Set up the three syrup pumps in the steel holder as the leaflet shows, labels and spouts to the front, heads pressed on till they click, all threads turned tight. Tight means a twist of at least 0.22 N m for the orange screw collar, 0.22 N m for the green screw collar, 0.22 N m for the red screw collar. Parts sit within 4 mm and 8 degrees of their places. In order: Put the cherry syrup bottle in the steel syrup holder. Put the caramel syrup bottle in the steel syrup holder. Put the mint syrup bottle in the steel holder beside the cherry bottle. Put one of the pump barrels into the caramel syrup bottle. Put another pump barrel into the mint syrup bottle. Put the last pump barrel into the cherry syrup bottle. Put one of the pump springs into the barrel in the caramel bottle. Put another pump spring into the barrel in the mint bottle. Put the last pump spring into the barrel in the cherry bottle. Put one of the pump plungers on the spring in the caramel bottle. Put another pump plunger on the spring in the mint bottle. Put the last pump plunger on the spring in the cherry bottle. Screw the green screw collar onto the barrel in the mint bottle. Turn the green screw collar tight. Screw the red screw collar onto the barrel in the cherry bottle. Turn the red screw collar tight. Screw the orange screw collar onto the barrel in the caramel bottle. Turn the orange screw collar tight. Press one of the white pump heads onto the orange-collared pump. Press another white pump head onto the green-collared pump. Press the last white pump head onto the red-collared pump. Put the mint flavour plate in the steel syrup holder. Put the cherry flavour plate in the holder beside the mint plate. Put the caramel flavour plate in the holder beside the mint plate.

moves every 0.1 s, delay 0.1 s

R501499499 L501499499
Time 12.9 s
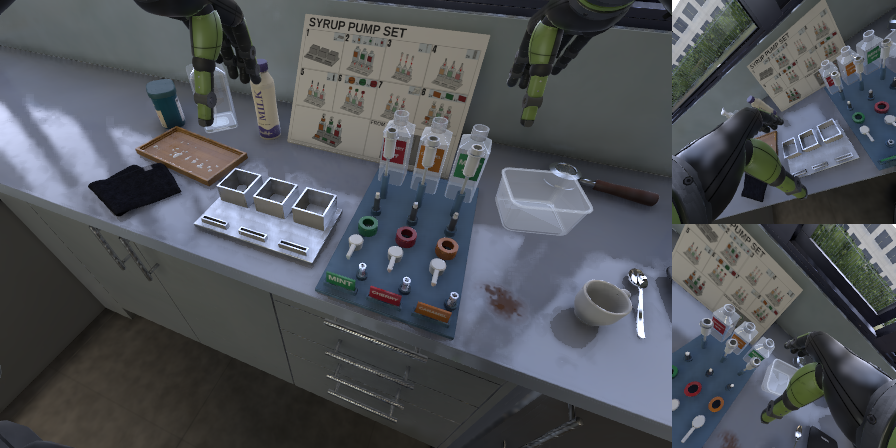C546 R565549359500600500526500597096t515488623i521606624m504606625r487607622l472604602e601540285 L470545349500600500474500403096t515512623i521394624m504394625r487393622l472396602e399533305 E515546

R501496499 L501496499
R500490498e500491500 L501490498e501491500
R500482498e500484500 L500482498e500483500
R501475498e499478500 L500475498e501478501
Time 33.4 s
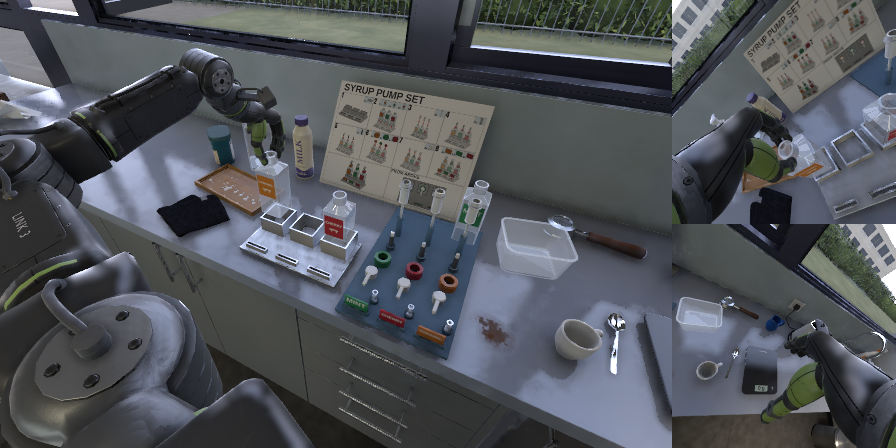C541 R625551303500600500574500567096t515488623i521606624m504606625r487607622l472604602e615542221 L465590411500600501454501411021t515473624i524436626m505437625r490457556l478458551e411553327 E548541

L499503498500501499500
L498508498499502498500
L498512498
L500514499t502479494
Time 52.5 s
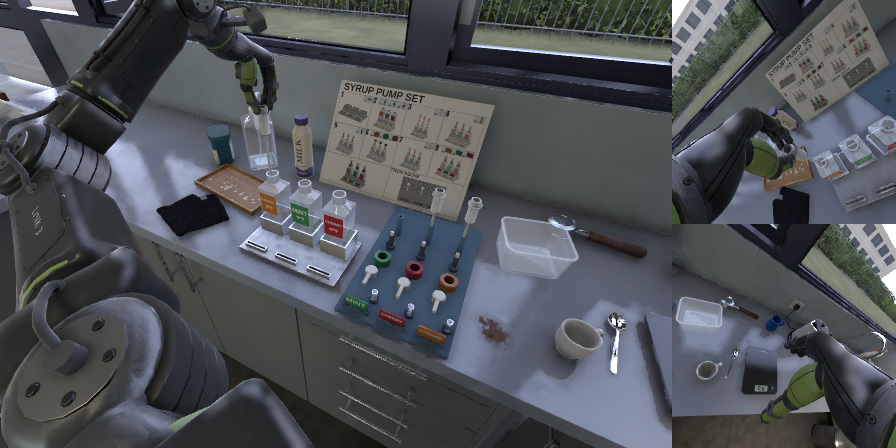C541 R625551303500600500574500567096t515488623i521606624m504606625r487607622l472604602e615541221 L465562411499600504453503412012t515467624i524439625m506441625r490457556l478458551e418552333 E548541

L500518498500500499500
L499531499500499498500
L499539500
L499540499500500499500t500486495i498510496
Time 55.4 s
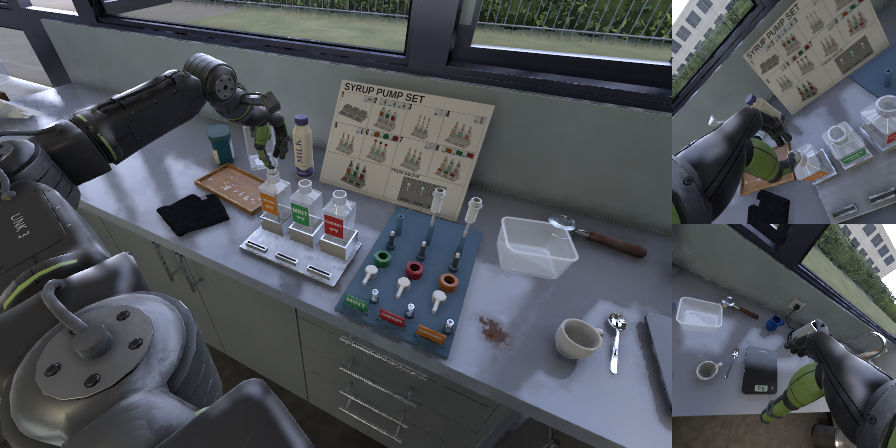C541 R625551303500600500574500567096t515488623i521606624m504606625r487607622l472604602e615541221 L470590410501600503454503411025t515473624i524433625m506433625r490459564l478461557e412553327 E548541

L549497490499500500500l500500502
L553499489r500501501
L553499489r500501501e526498521
Re499498501 L554499488l501500501e529495521
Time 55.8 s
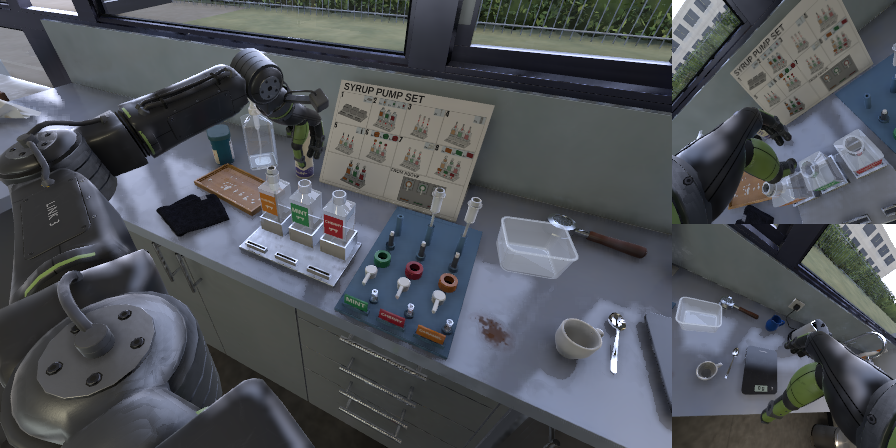C541 R625551303500600500574500567096t515488623i521606624m504606625r487607622l472604602e615541221 L492590406501600502454502411028t514475624i524432625m506432625r490460566l478461559e421554336 E548541

L554499488500500501500
L553498489
L553500488
L553500488499500500500
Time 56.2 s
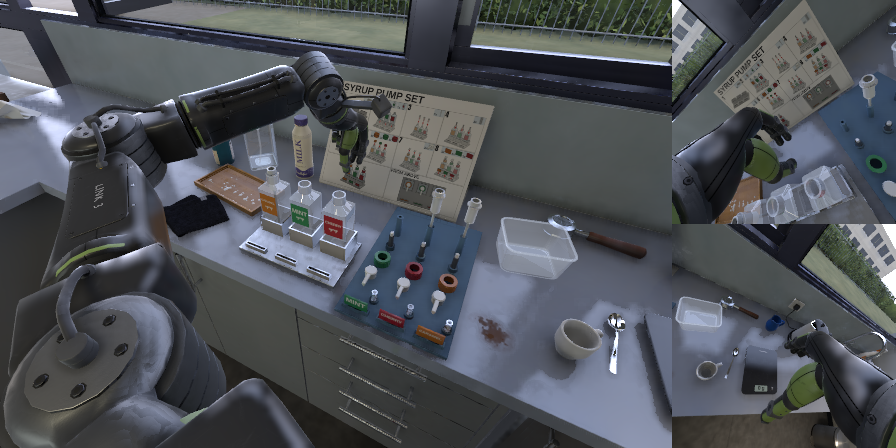C541 R625551303500600500574500567096t515488623i521606624m504606625r487607622l472604602e615541221 L515590402500600502454501411028t514475624i524432625m506432625r490460566l479461559e435552344 E548541

L553499489
L554499488
L553499488
L552499488e548495508
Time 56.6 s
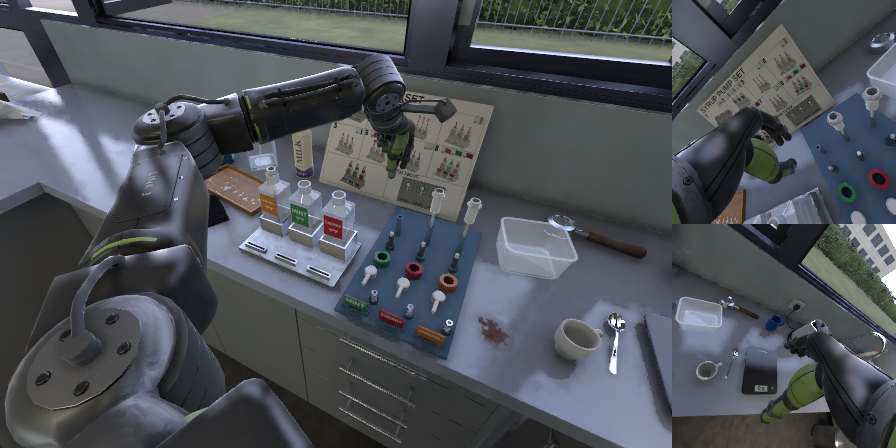C541 R625551303500600500574500567096t515488623i521606624m504606625r487607622l472604602e615541221 L538591398500600500454500411028t514475624i524432625m506432625r490460566l479461559e454551350 E548541

Re499503503 L549499490500500500500e545495505
L539499491
L526499493
L512497496
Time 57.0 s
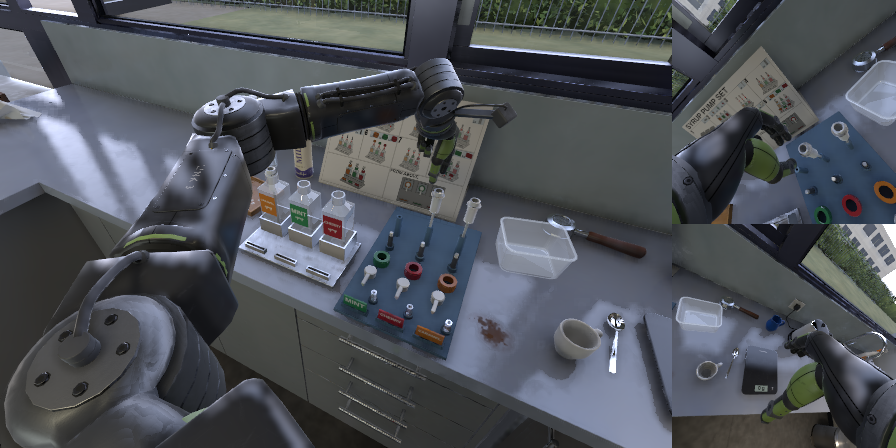C541 R625551303500600500574500567096t515488623i521606624m504606625r487607622l472604602e614542221 L555591395499600500454500411028t514475624i524432625m506432625r490460566l479461559e469550351 E548541

L503498498
hold
hold
hold
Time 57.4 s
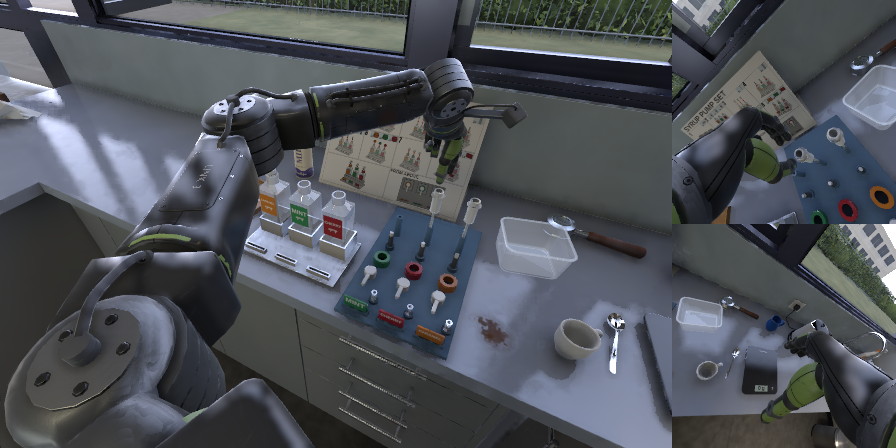C541 R625551303500600500574500567096t515488623i521606624m504606625r487607622l472604602e615542221 L556591394500600500454500411028t514475624i524432625m506432625r490460566l479461559e470550351 E548541

hold
L500505498
L500512498
L500518499
L500519499t501496500i500505500m500505500
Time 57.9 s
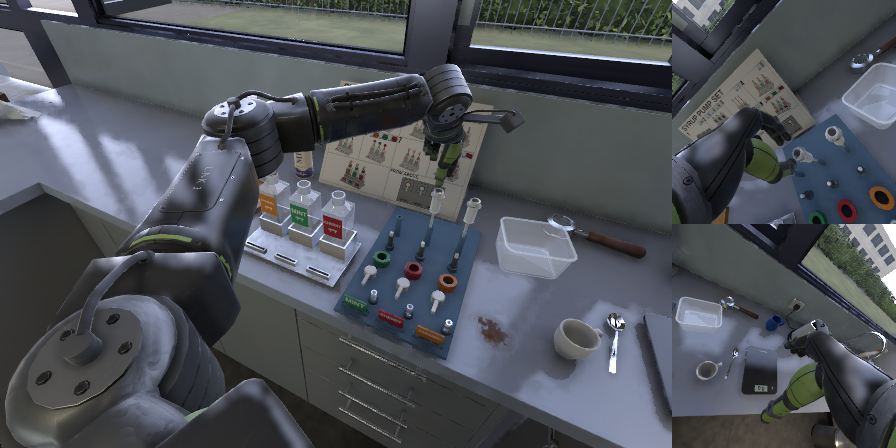C541 R625551303500600500574500567096t515488623i521606624m504606625r487607622l472604602e615542221 L556595395500600500454500411028t514475624i524432625m506432625r490460566l479461559e470552351 E548541

L500516499
L500511498t500496500i500505500m500505500
Lt500497500i500505500m500505500
L499500498t500497500i500505500m500505500
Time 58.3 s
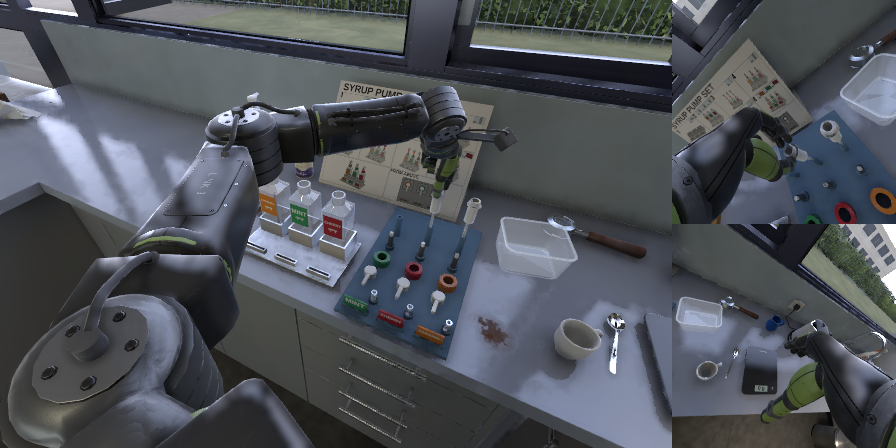C541 R625551303500600500574500567096t515488623i521606624m504606625r487607622l472604602e615542221 L556601394500600500454500411019t515471624i524437626m506437625r490460566l479461559e470554351 E548541

Lt500497500i500506500m500505500
Lt500499500i500501500m500501500
Lt501493498i499503498m500502498r500500499l500500499
Lt501486496i499505498m500505497r500500497l500500497
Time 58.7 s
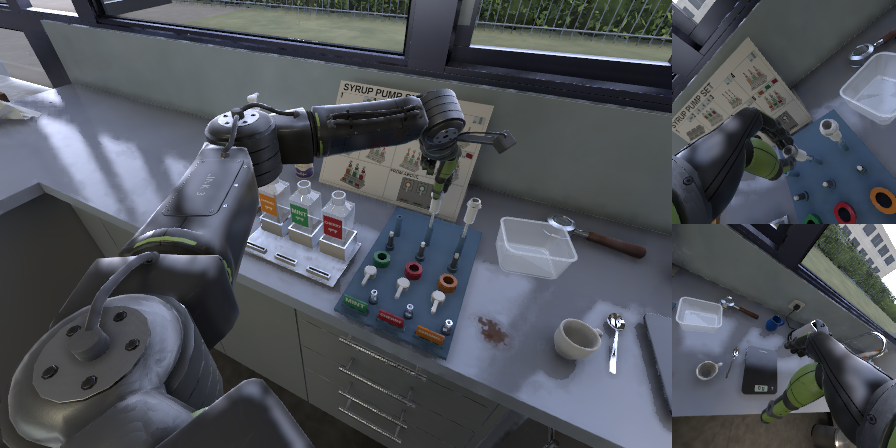C541 R625551303500600500574500567096t515488623i521606624m504606625r487607622l472604602e615542221 L556601395500600500454500411016t515471625i524440626m506440626r490460566l479461559e470554351 E548541

L500498498t502482494i498508497m500508496
L500490498t501484495r500500497l501500497
L500479498i498509497r500500497l501499498
L500468498m499508497r500500497l501499498e503485499
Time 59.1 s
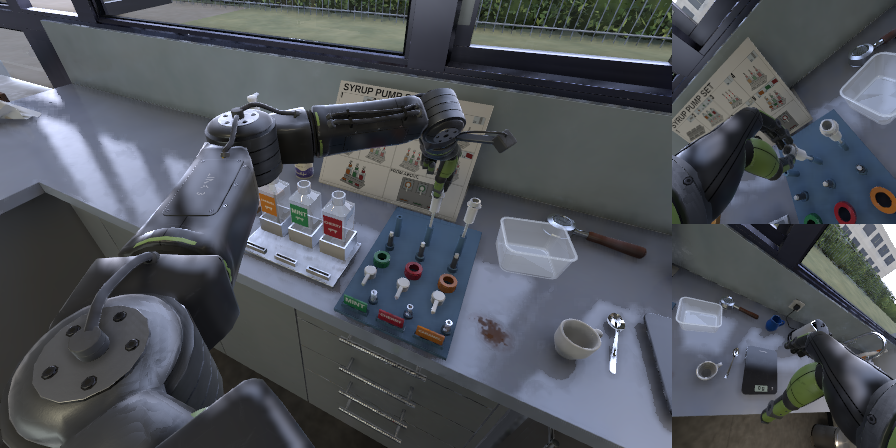C541 R625551303500600500574500567096t515488623i521606624m504606625r487607622l472604602e615542221 L556599394500600500454500411013t515468624i524440625m506440625r490460563l479460556e470553351 E548541

L500462498r500500497l500500498
L500465498r500500497l500500498
L500474498
L500485499r500499498l500499498
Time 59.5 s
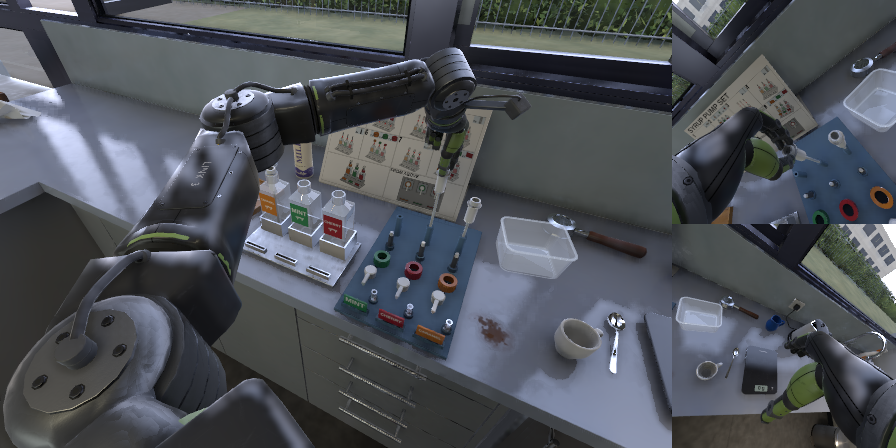C541 R625551303500600500574500567096t515488623i521606624m504606625r487607622l472604602e615542221 L556585395500600500454500411012t515468624i524441625m506441625r490460559l479460553e471546351 E548541

L500494499
hold
Lr499499499l500499499
L498497498
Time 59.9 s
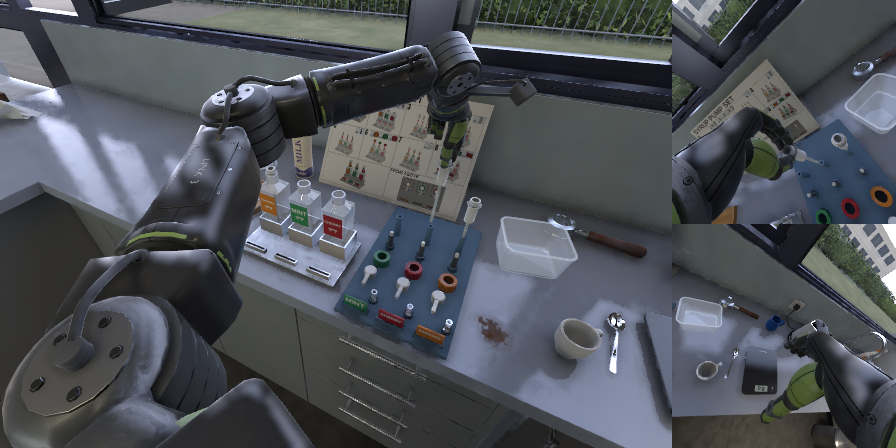C541 R625551303500600500574500567096t515488623i521606624m504606625r487607622l472604602e615542221 L556583395500600500454500411012t515468624i524441625m505441625r490459557l479459552e471546351 E548541

L490494499
L480489500r500499499
L467483501
L458478502
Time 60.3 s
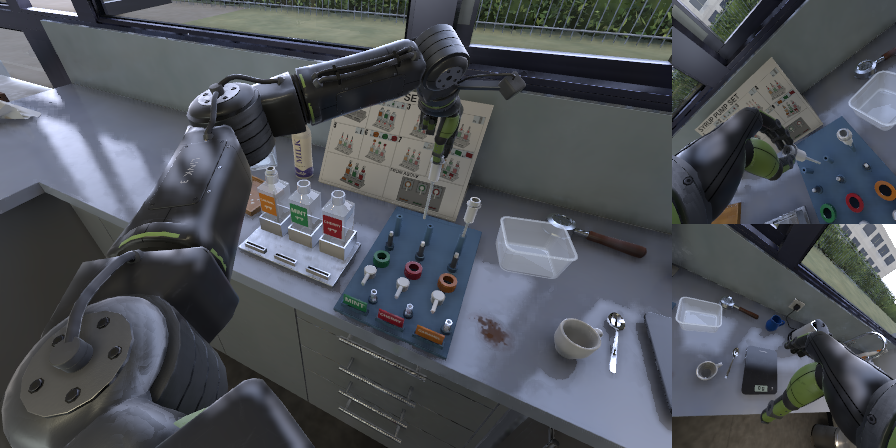C541 R625551303500600500574500567096t515488623i521606624m504606625r487607622l472604602e614542221 L548579395500600501454500411012t515468624i524441625m505441625r490458556l478458551e463545351 E548541

L453476503
L453475503
L453476503499500500500
L453476503
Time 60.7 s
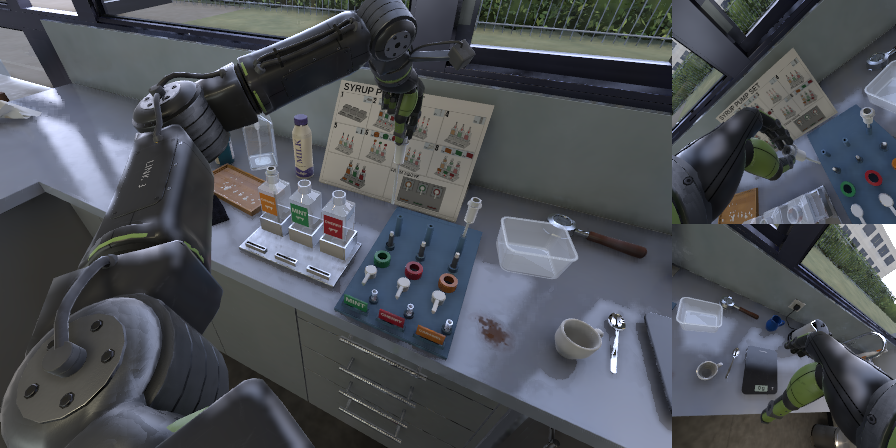C541 R625551303500600500574500567096t515488623i521606624m504606625r487607622l472604602e615542221 L528569397500600500454500411012t515468624i524441625m505441625r490458556l478458551e448545348 E548541

L452478503e469497490
L451479502
L450482502500500500500
L449486503
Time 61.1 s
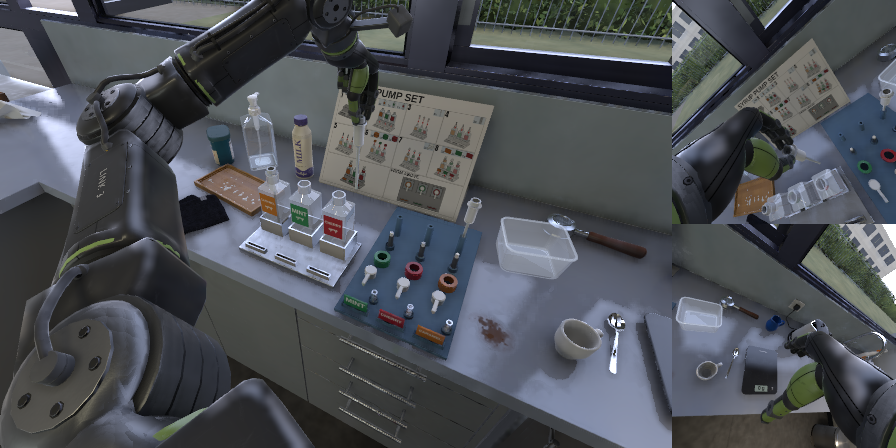C541 R625551303500600500574500567096t515488623i521606624m504606625r487607622l472604602e615542221 L507560399500600500454500411012t515468624i524441625m505441625r490458556l478458551e435545343 E548541

L449490504
L451493504500500500500
L462495502
L475497500
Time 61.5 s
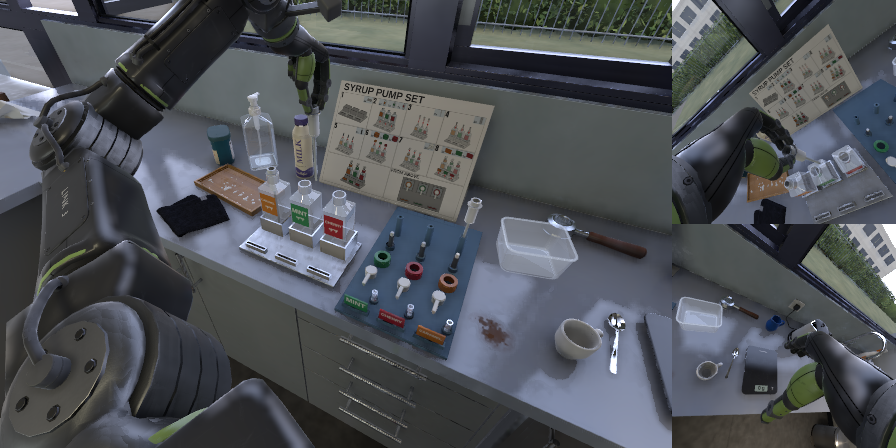C541 R625551303500600500574500567096t515488623i521606624m504606625r487607622l472604602e615542221 L487558401501600500454501411012t515468624i524441625m505441625r490458556l478458551e425549338 E548541

L488498499
hold
hold
hold
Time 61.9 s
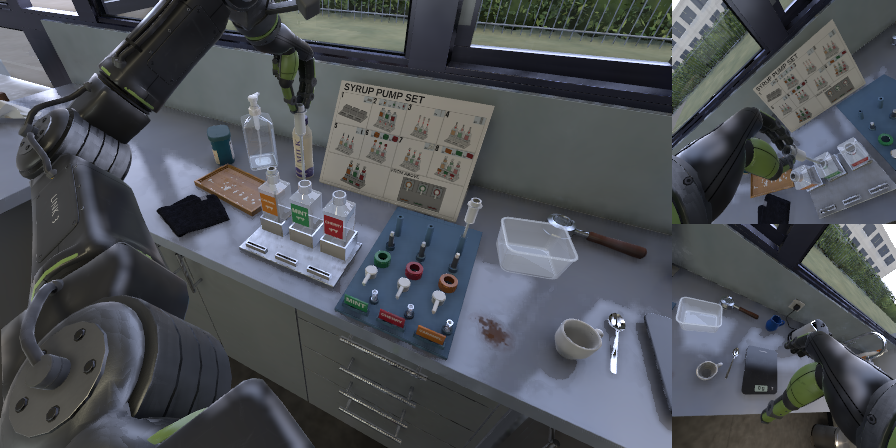C541 R625551303500600500574500567096t515488623i521606624m504606625r487607622l472604602e615542221 L484557401500600500454501411012t515468624i524441625m505441625r490458556l478458551e423549337 E548541

L499508498
L499518498501500500500
L499529498
L500537499501500500500
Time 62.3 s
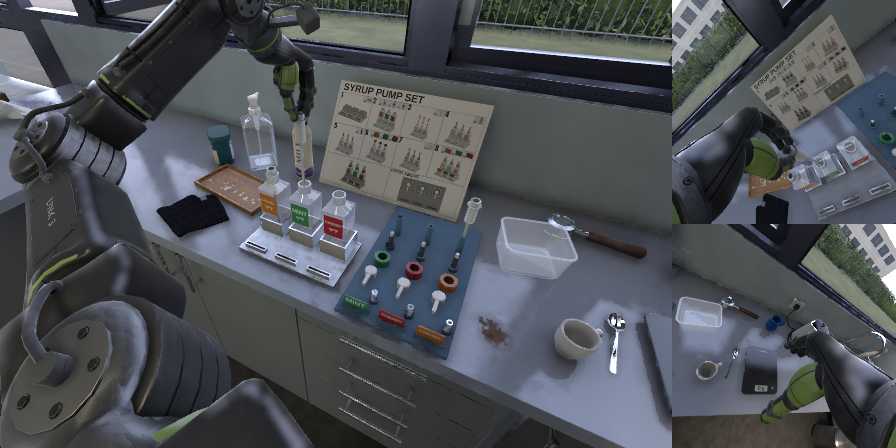C541 R625551303500600500574500567096t515488623i521606624m504606625r487607622l472604602e615542221 L484565401500600501454501411012t515468624i524441625m505441625r490458556l478458551e420551335 E548541

L500544499501500500500
L500547499
L500540498
L500531498
